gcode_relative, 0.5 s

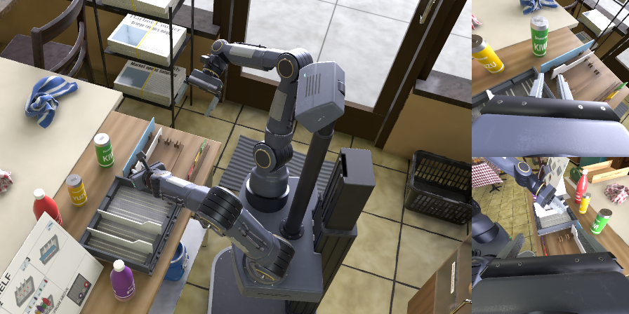R 354 -295 1104, 39 80 -46, 89 -45 -3, 110. L 513 -99 976, 46 -65 -61, -79 -62 6, 26. Base. Camera 247 911 2383, -3 -62 -79, -100 -5 8

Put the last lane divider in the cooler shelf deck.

T1 G91 G1 X-0.3 Y-0.3 Z0.0
T2 G91 G1 X19.5 Y-63.5 Z-20.7 A0.4 B-2.3 C-29.4 S26.4
